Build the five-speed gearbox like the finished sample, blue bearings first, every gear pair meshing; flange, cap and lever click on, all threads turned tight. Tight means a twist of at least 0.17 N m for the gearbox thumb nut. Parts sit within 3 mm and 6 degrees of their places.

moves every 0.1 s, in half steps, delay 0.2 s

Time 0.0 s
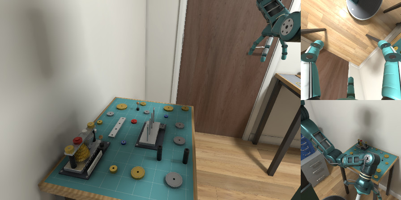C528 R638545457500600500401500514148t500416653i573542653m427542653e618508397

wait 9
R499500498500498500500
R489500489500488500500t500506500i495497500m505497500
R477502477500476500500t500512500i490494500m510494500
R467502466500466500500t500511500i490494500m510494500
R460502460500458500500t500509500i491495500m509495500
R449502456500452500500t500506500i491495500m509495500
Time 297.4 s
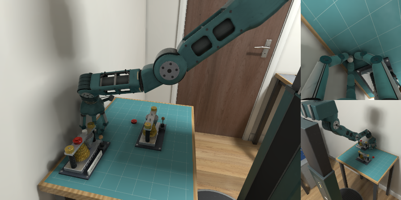C528 R439612390496600501531502405019t500484652i517510652m484509652e509535366

Rt500499500i496498500m500500499
Ri496498500
Ri496498500
Ri496498500
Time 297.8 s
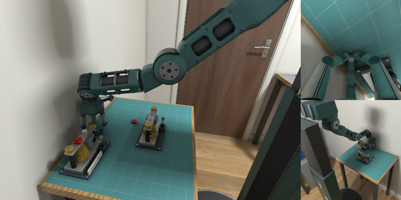C528 R439612390496600501532502405014t500486653i513508652m486508653e509534367

Ri498499500
Rt500504498i496498497m504497498
Rt500508497i491495495m509495496
Rt500510496i488493493m512493494
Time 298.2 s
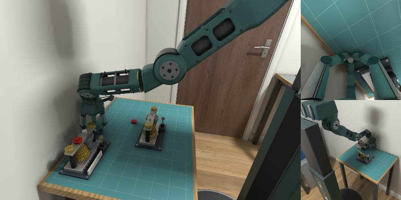C528 R439612390496600501531502405015t500485653i512507653m485509652e509534367

Rt500509496
hold
hold
R509480501500498500500m512493494
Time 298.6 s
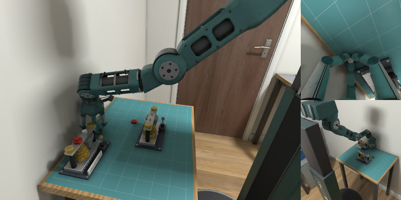C528 R439612390496600501531502405011t500487652i510506651m486508652e509535367

R520458501
R545452503499496498500
R567456505499494498500
R584456504499492498500
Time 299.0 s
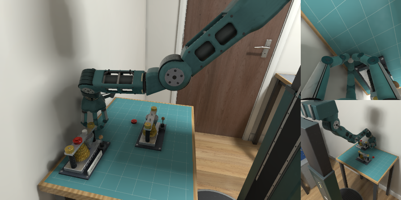C528 R442606390496600501533502405010t500487652i510506651m487508652e513539366

R590452504499492498500
R597450504501492497500
R597448505501492497500
R599450505499492498500
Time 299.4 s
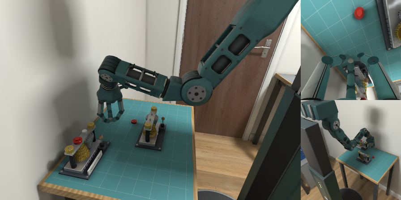C528 R459596391496600501538502407010t500487652i510506651m487508652e530551366

R600452506499492498500
R602464506498492496500i490495494
R604482507498492496500
R593500505499494498500
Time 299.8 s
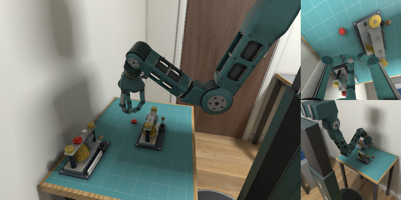C528 R480586392497600501543502410010t500487652i510506651m487508652e546557365

R571510503501496497500
R542512502501496497500
hold
Ri490495495m512494493
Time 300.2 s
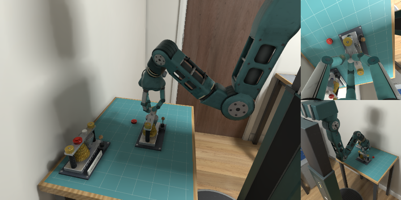C528 R498586393498600500547501412010t500487652i510506651m487508652e562561363

hold
hold
R501500502501500497500
R501502502502500495500
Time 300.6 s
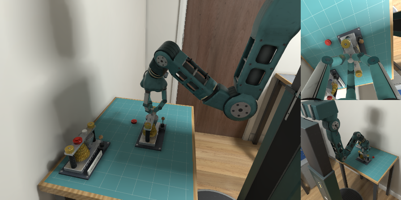C528 R499586393498600500548501412010t500487652i510506651m487508651e564561362

R501504502i489495495m512495494
R500508500i489495495m512495494
R500512500i489495495m512495494
R500512500i489495494m512495494
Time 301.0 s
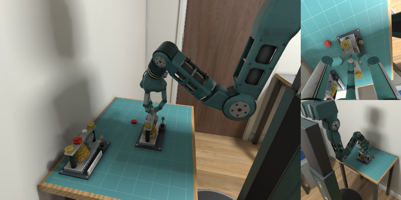C528 R499587393501600501548501412010t500487652i510506652m487508651e563561362

R500512500i489495494m512495494
R500510500i489495494m512495494
R500506500i489496494m512495494
R500504500i489496494m512495494
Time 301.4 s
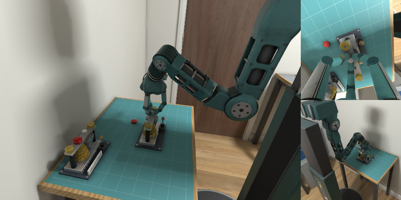C528 R499589393501600501548501412010t500487652i510506652m487508651e564561362

Ri489496494m512495494
Ri490496494m512495494
Ri490496495m512495494
Ri490496495m513495494
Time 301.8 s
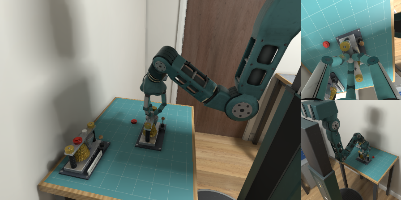C528 R499590393501600501548501412010t500487652i510506652m487508651e565561362

Rt500506497i492497496m510496495
Rt500502499i497499499m503499499
Rt500499500i501500500m499500500
Rt500499500i501501500
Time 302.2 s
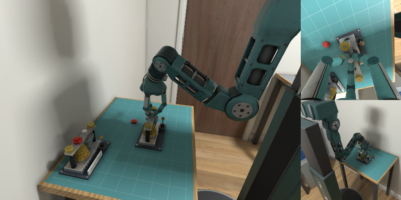C528 R499590393501600501548501412011t500487652i510506651m487508651e565561362

Rt500498500i502501500m499501500
Rt500498500i502501500m498501500
Rt500496500i503502500m497502500
Rt500497500
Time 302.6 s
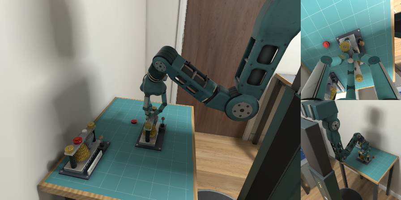C528 R499590393501600501548501412015t500485652i512507652m485509652e565561362

Rt500498500m497502500
hold
R498496501m498501500
R497482499498500501500m499500500
R497468497t500499500i501501500m501500500
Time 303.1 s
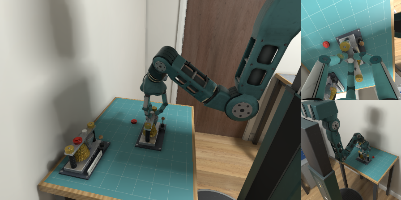C528 R499590393501600501548501412021t500482652i515509652m482510651e565561362

R497474499498500501500t500498500i502501500
Rm501499501
Ri502501501
hold
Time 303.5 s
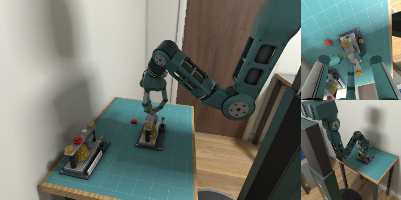C528 R499585393500600500548500412022t500481652i516509652m482510651e562561363

Rt500502500i499499500m502499500
Rt500504501i496498500m504498500
Rm504498500
Rt500504500i496498500m504498500
Rt500505500i496497500m504497500
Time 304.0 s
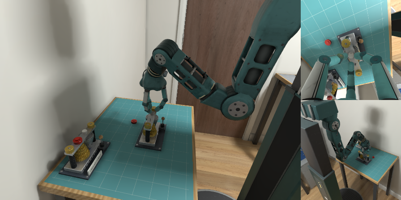C528 R499585393500600500548500412019t500483652i515509652m484509652e562561363

Rt500505500i496498500m504497500
Rt500505500i496497500m505497500
Rt500505500i495497500m505497500
Rt500505500m505497500
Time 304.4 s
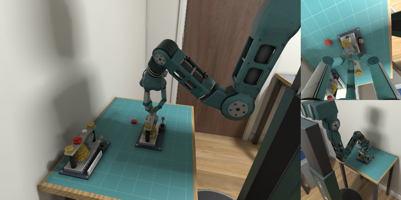C528 R499585393500600500548500412009t500488653i511506653m489506653e562561363

Rt500505500i495497500m505497500
Rt500505498i494497497m506496497
R499504498t500505497i493496496m506496496
R499510498t500506497i493496496m507496496
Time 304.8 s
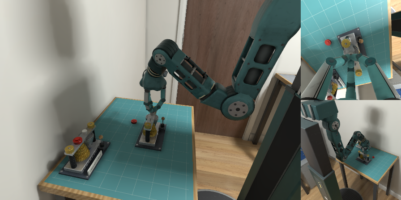C528 R499585393500600500548500412000t500492654i508504654m493504654e562561363

R502514499
R502514499
R500520500
R500524500t500505498i495497498
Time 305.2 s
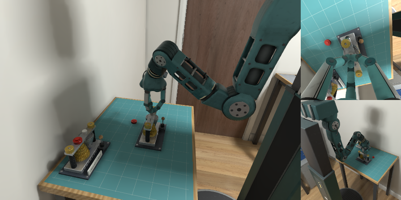C528 R499586393500600500548500412000t500493653i506504652m493504653e563561362

R500528500t500508496i492495496m509495495
R499532503
hold
hold
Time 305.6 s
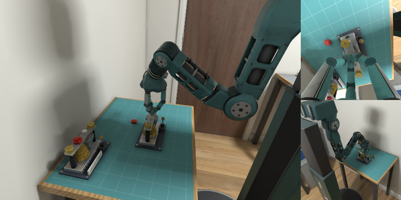C528 R499587393499600501548501412000t500493653i506504652m493504653e563561362

R500520500t500507497
R500508500t500502498i496498498m505497497
R500500500t500493499i505503500m496502499
R500494500t500488500i511506501m490506500
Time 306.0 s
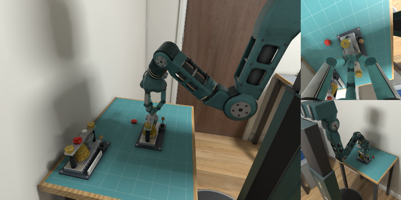C528 R499587393499600500548501412000t500493653i506504652m493504653e563561362

Rt500488500i511506501m490506500
R503500501
R501516502t500497500
R498528501
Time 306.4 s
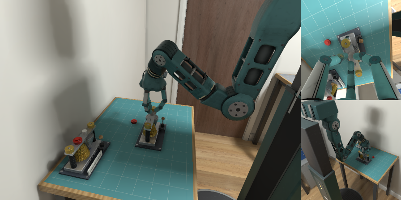C528 R499586393500600500548500412020t500481653i515509652m485509652e563561363

R498522501
R500508500
hold
hold
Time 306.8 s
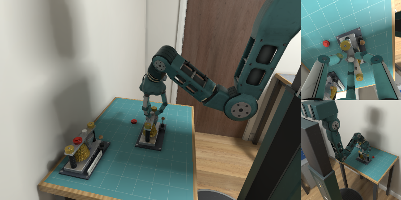C528 R499590393500600500548500412024t500480652i518510653m483510652e564561362

Rt500503500i497498500m502499500
Rt500505500i495497500m504498500
Rt500505500
Rt500505500i495497500m504498500
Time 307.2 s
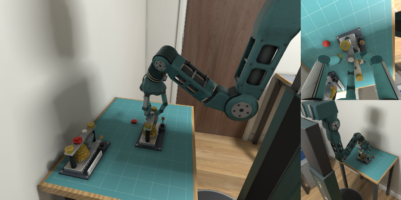C528 R499590393500600500548500412022t500481652i516509653m483510652e565561362

Rt500505500i499500500m504498500
Rt500501500m504498500
Rt500502498i495497497m503498498
hold
Ri495497498
R499500498m502499499
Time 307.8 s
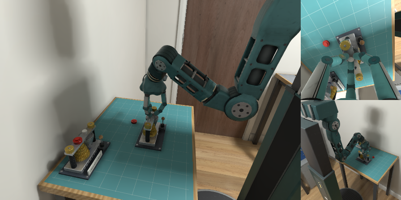C528 R499590393500600500548500412014t500485652i514508653m487507653e565561362

R497498499
R498496501
R500494500
hold
hold
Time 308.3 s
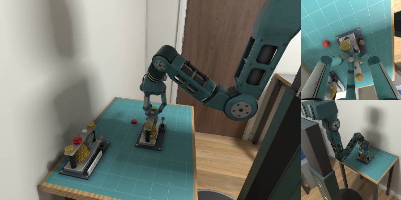C528 R499590393500600500548500412014t500485652i513507653m487508652e564561362

hold
Rt500501500i498499499m501499499
R500496500t500499500i501500500m501500500
R500494500m499501500
R500494500t500498500i502501500m498501500
R500486500t500498500i502501500m498501500
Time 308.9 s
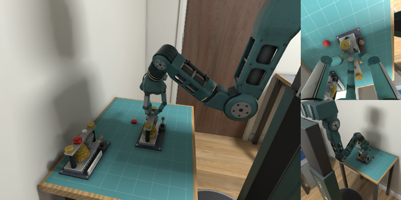C528 R499589393500600500548500412015t500484652i513508653m487508653e564561362

R500478500t500496500i505503500m496502500
R500484500i504502500
hold
hold
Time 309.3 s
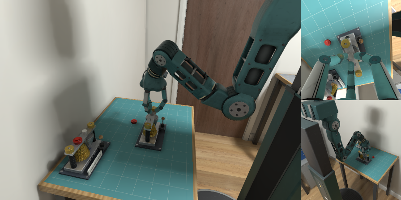C528 R499586393500600500548500412019t500482652i515509653m485509653e563561362

hold
Rt500499500
Rt500490503i508504502m492505503
Rt500470506i525515505m474515505
Rt500452504i543525503m456525503
Rt500451498i546527497m454527497
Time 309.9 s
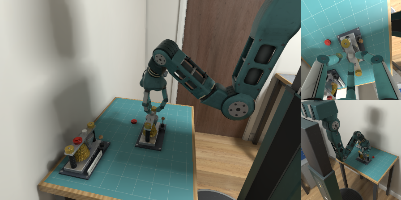C528 R499586393500600500548500412028t500478653i519511653m481511653e563561363

Rt500465494i533519494m467519494
Rt500480495m483510495
hold
hold
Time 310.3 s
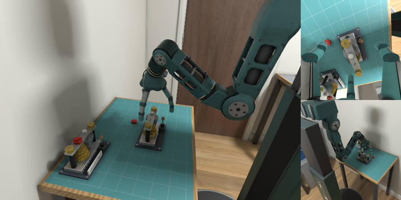C528 R499586393500600500548500412143t500421654i569540654m431540654e563561363

Rt500500499
R500498500t500507500i498499500m502499500
R496492502500498500500t500514500i493496500m507496500
R492486506500496500500t500513500i490494500m510494500
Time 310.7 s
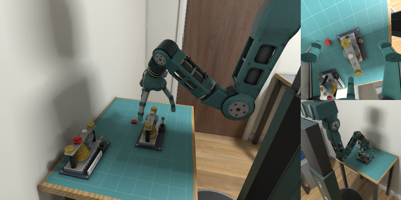C528 R499586393500600500548500412148t500415652i572542652m427542653e563561363

R490484508500494500500t500509500i490494500m509495500
R487484510500494500500t500505500i490494500m509495500
R479492517500492500500t500504500i490494500m509495500
R469502526500488500500t500505500i490494500m509495500
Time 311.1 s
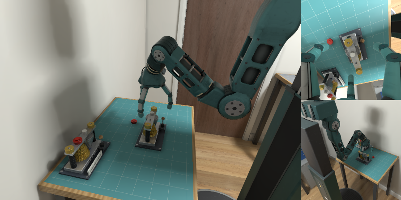C528 R497583394500600500550500414125t500430653i561535653m438536653e560560363

R465506530500486500500t500506500i490494500m509495500
R465506530500488500500t500507500i490494500m509495500
R466510529501488502500t500508500i490494500m510495500
R465514530501488502500t500508500i490494499m510494500
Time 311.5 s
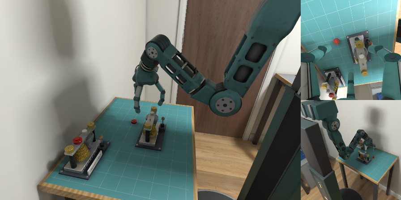C528 R491583399500600500558500418104t500437653i549528653m448530653e555559366

R466516527500486500500t500508500i490494494m510494499
R466516527500486500500t500508500i490494489m510494493
R474526521501488502500t500508500i489494486m511494489
R481538517501488502500t500511496i490494489m510494485
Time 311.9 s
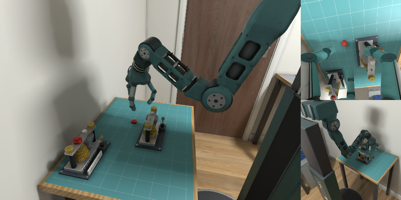C528 R484586406501600500565499424078t500446653i536521649m460523652e550558369

R486542512500486500500t500512491i497498494m510494489
R487542510500488500500t500512488i497498498m503498494
R492544508501492502500t500512488i497499500m503498499
R497546503501496502500t500510492m502499500
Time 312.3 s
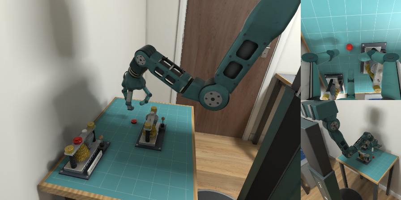C528 R479594409501600500572499431051t500460647i526515637m473515637e548557371

R500546500t500508499i492496496m509495496
R502544499500498500500t500495504i499500500m502499500
R502534499t500498499
R500526500t500500497
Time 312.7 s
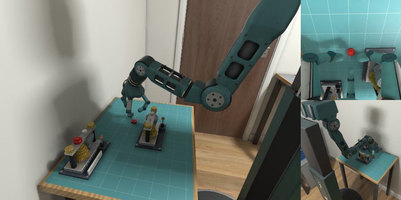C528 R479604410500600500574499433036t500472638i521512635m478512635e550558370

R500522500t500504496
R500520500
R500512500t500502500
hold
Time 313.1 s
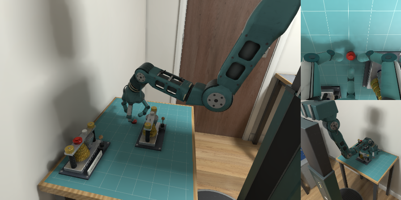C528 R479609410500600500575499434039t500471637i523513637m477513637e551558370

hold
R500512500
R500526500
R502526499
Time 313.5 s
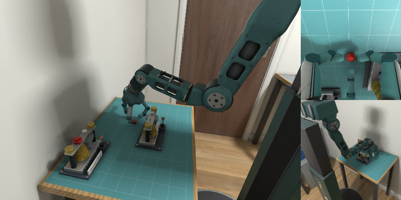C528 R478610410500600500575500434038t500472637i523513637m477513637e551558370

R500518500
R500512500
R500508500
R500506500
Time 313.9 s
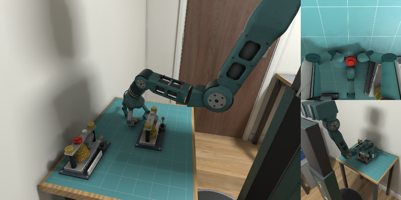C528 R478615410500600500575500433038t500473637i523513637m477513637e551558370

hold
hold
Rt500505500i496497500m504498500
hold
Rm504497500
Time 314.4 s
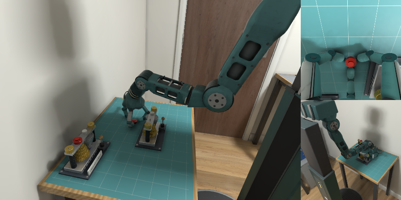C528 R479616410500600500575500434038t500473637i523514636m477513636e551558370

Rt500503500i496498500m504498500
Rt500503500i496498500m504498500
Rt500503500i496498500m504498500
Rt500499500i499500500m501500500
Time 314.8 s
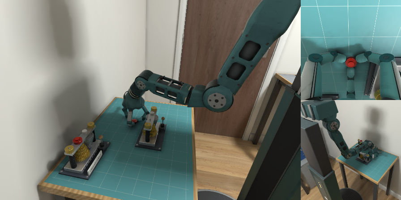C528 R478616410500600500575500434028t500478636i519511636m481511636e551558370

Rt500502498i495497497m505497497
Rt500505496i491495494m509495494
Rt500508495i488493492m512493492
Rm511494493
hold
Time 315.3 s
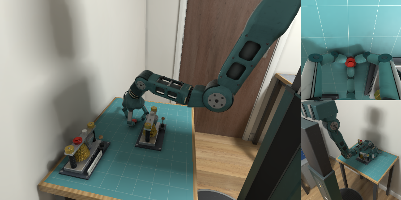C528 R478616410500600500575500434023t500479635i517510636m483510636e551558370

hold
R501478497501504502500
R503454497501512502500
R505428491500522500500
R511414485499530498500
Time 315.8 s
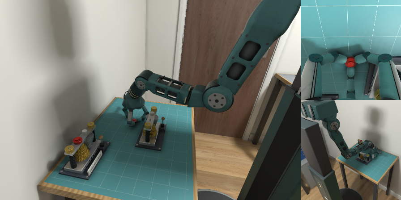C528 R479615410500600500574500433023t500480635i517510636m484510635e551558370

R516408472500534500500
R527416461500534500500
R539438443499534498500
R548462428499534498500
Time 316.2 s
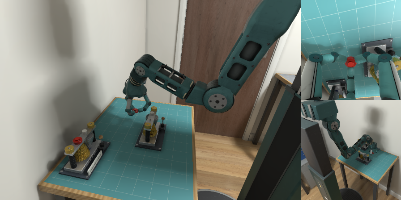C528 R480600407499600500562500421023t500480635i517510636m484510635e551558368

R552486420499534498500
R552502422499532498500
R542510439499526498500
R528512458499518498500
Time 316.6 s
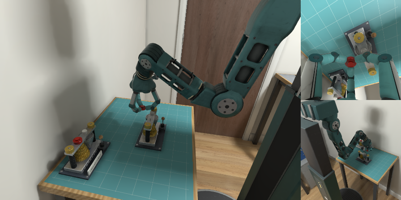C528 R490588392499600501537501407023t500480635i517510636m484510635e556560363

R513508479497510499500
R504504494
hold
hold
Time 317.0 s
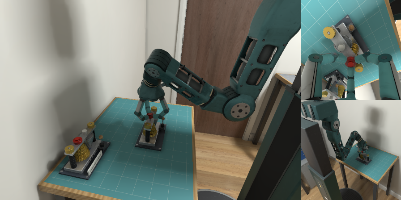C528 R497590383499600501524501403023t500480635i517510636m484510635e561561361

R499504498499500498500
R499510498497500497500
R499512498
R500510500
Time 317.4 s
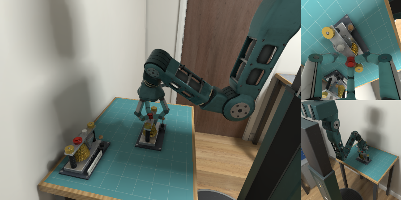C528 R497591383500600500523500403023t500480635i517510636m484510635e561561361

R502512499
R500512500
hold
R500502500
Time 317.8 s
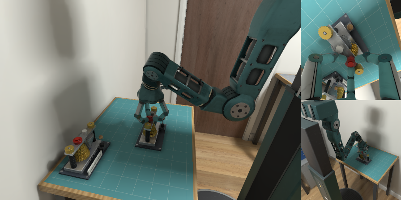C528 R497593382501600498523498403023t500480635i517510635m484510635e561561361

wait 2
Rt500503499i495496497m505496497
Rt500500499i499500500m501500500
Rt500499500i501500500m499500500
Rt500498500i501501500m499501500
Rt500498500i502501500m498501500
Rt500497500i502501500m498501500
Rt500497500i503502500m497502500
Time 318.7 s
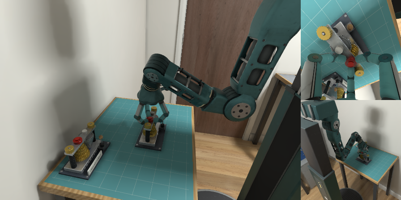C528 R497594382501600498523498403027t500478635i518511636m482510636e562561361

Rt500498500
Rt500499501m498501500
Rm498501500
R500490500
R500472500503500501500
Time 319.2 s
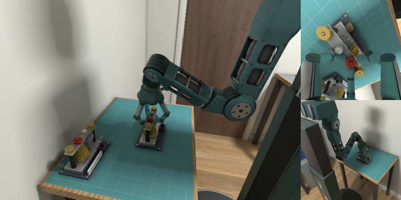C528 R497594382501600498523498403033t500475635i521512636m479512636e562561361

R500460500i501500500
R501458502503500501500
R501468502
hold
